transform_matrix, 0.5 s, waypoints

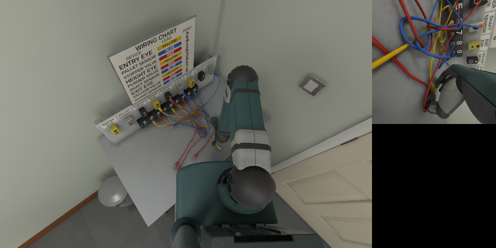R 506 -59 5, 37 -50 -78, 84 54 5, 6, tips 18 32 106, 18 62 106, 6 44 72. Camera 5 172 941, 47 -1 -88, -2 -100 0
matrix: -0.396 0.843 0.365 0.506 0.680 0.536 -0.500 -0.059 -0.618 0.050 -0.785 0.005; gripper: 0.006; thumb: 0.018 0.032 0.106; index: 0.018 0.062 0.106; middle: 0.006 0.044 0.072

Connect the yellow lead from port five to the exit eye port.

matrix: -0.398 0.841 0.366 0.507 0.680 0.538 -0.498 -0.058 -0.616 0.050 -0.786 -0.002; gripper: 0.010; thumb: 0.018 0.029 0.107; index: 0.017 0.065 0.108; middle: 0.006 0.044 0.075
